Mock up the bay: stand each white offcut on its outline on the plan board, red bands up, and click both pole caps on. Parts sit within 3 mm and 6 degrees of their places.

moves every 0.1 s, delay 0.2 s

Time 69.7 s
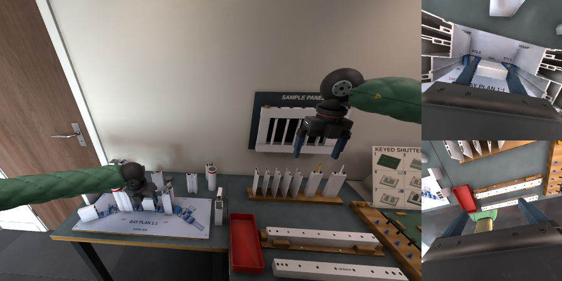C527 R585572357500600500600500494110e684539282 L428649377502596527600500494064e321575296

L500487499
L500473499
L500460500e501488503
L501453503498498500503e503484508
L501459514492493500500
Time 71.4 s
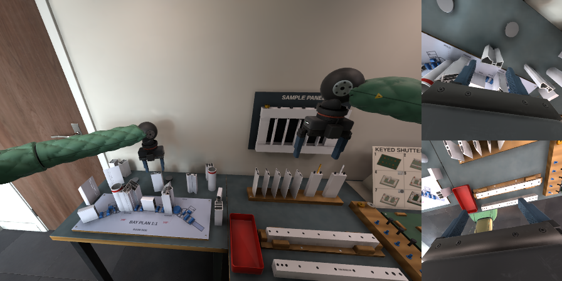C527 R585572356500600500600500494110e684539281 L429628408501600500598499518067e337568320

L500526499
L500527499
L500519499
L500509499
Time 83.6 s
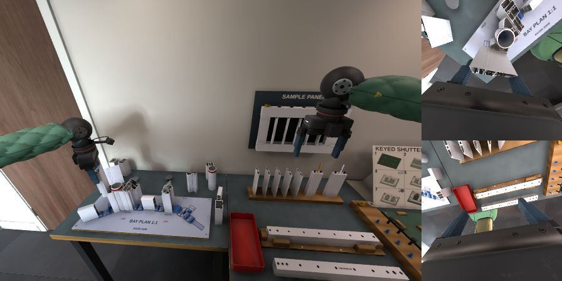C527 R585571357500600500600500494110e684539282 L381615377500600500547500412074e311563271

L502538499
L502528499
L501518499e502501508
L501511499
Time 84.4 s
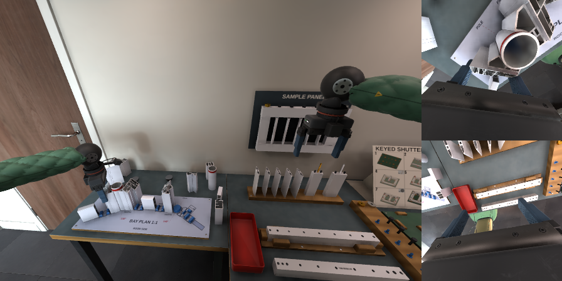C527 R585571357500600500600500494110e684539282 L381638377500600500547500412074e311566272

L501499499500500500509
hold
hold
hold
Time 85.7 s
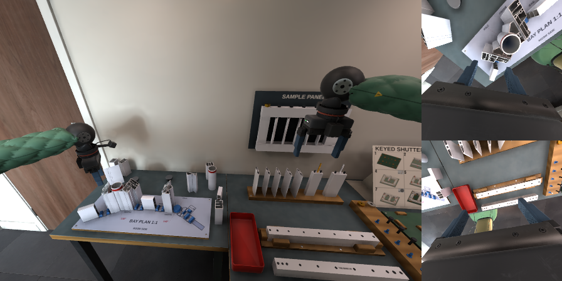C527 R585571357500600500600500494110e684539282 L380616381502600502555500416049e311563272

L490501549504474497500e512500533
L489507550504476497500e513502533
L489512552504479498500e515503536
L489514553504482498500
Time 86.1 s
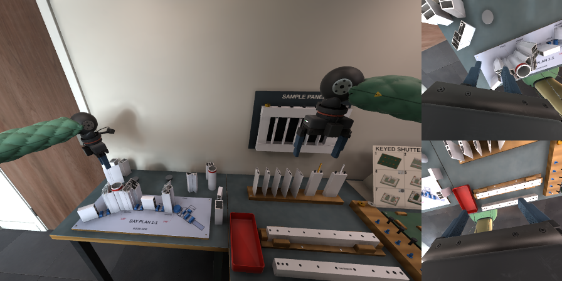C527 R585571357500600500600500494110e684539282 L376614403506599509584500446045e316563284

L489517554504487499500
L488519554503491500500
L489519549502495500500
L491518544e524506539
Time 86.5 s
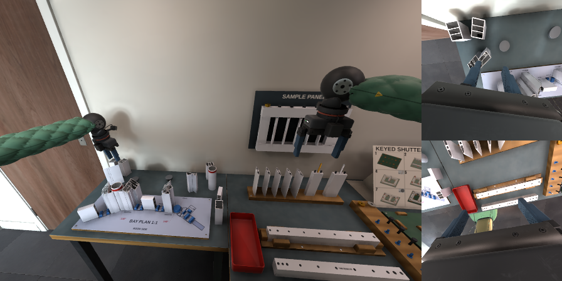C527 R585571357500600500600500494110e684539281 L370621426506599514593499464045e323565299

L493513532501500501500
L496507521
L498503509
hold
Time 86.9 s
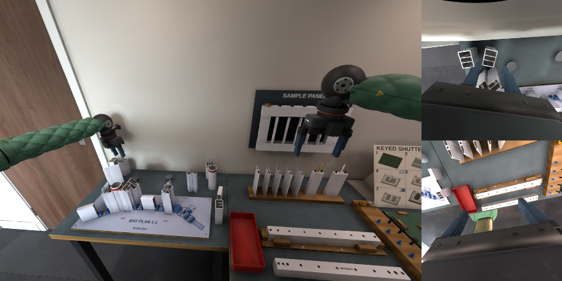C527 R585571356500600500600500494110e684539281 L367627440506599514594499466045e329566308

hold
hold
Re498497505 L501508499e507501507
L501519499e506505507
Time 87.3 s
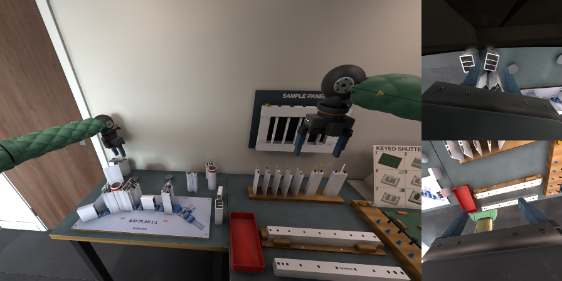C527 R585571356500600500600500494110e684539281 L367628442505599515594500466045e330567311

L500528499e507510509
L500531499e507514508
L500522499e506510507
L500511499
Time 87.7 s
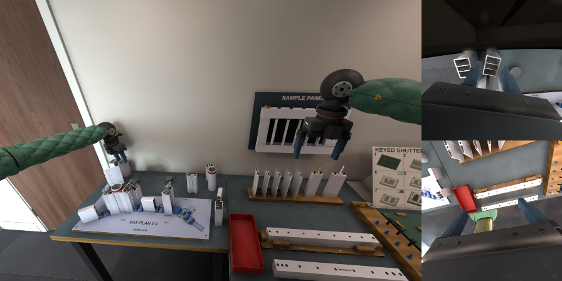C527 R585573356500600500600500494110e684539281 L366639442505599515594500466045e330570311

L501503499
L501499499
hold
L501498499500500500481
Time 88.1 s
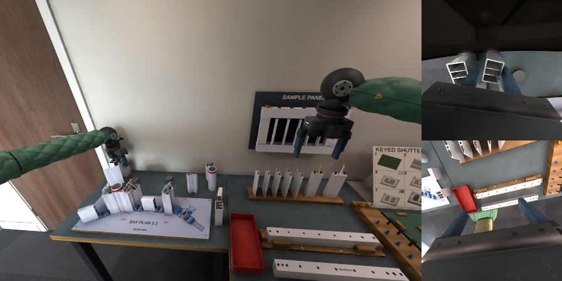C527 R585572356500600500600500494110e684539281 L366645442505599515594500466045e331572312

L501498499
hold
hold
hold
L501497499500500500492
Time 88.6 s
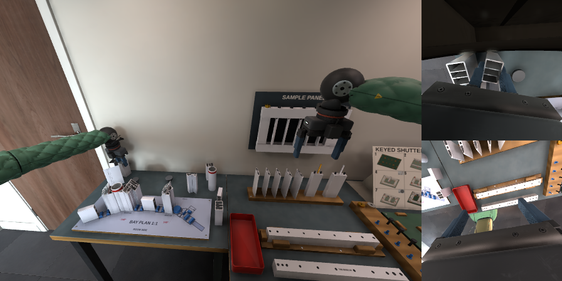C527 R585572356500600500600500494110e684539281 L366645441505599515594500466032e331572311

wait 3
L501486499
L501472499
L501456498
L501445497500501500500e502484504
L501438494500503500500e501480503
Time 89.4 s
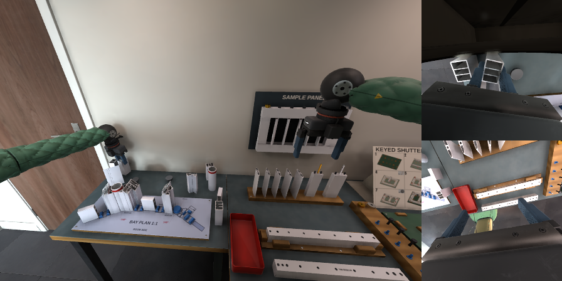C527 R585572356500600500600500494110e684539281 L367639442506599515594500466032e331571311

L503438488500507500500
L504444478500513501500
L505453469500517500500
L507465459499521500500
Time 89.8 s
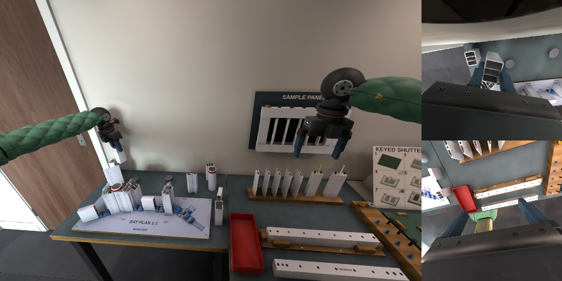C527 R585572356500600500600500494110e684539281 L367614439506599515592500461032e328563308

L508476451499524500500e486495476
L509487446500524500500e483497468
L509495443500522499500
L509503442499519499500
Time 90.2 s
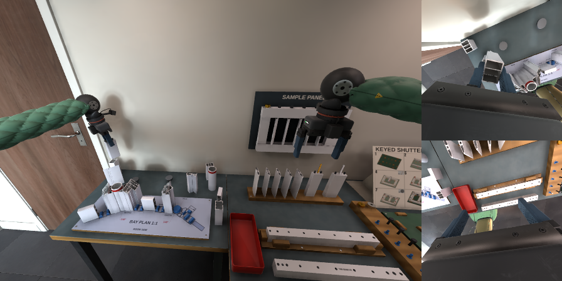C527 R585572356500600500600500494110e684539281 L370599423509599512576501435032e322560297

L510507441499516500500
L510511440499512500500
L510513439499509500500
L509515442499506500500
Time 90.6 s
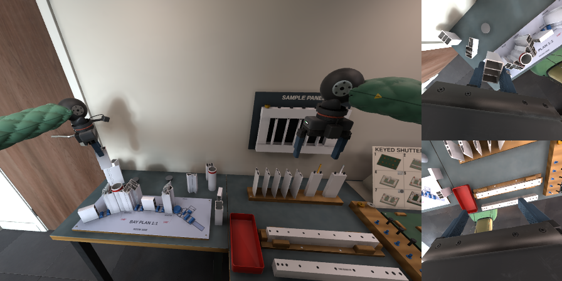C527 R585572357500600500600500494110e684539281 L373600399513599509555501416032e314561279

L508515449
L506512462
L505508475500499499500
L503503488
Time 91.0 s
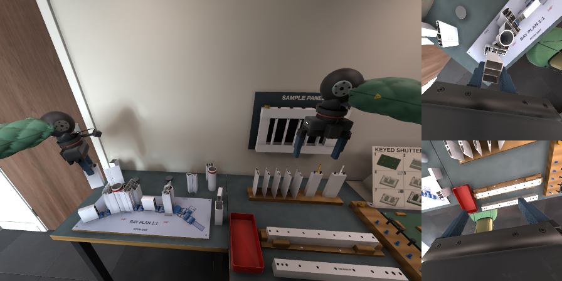C527 R585572357500600500600500494110e684539282 L377606375513599508547501412032e309562261

L502501495
L501499498
hold
L500499499
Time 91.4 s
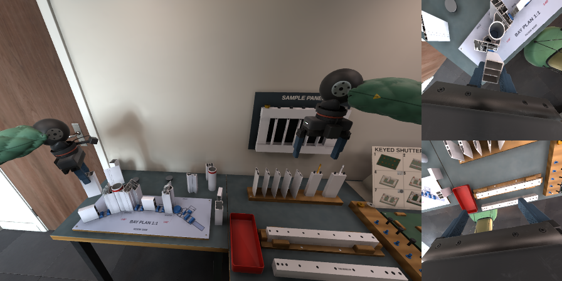C527 R585573357500600500600500494110e684539282 L378609369514599508548500412032e308562255

L500508499
L501517499
L501522499
L500523499
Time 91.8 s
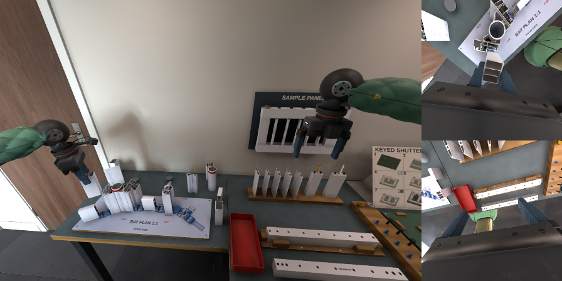C527 R585572357500600500600500494110e684539282 L378610369514599508548500412032e308562255

L501523500
L502523501
L501528500
L500533499
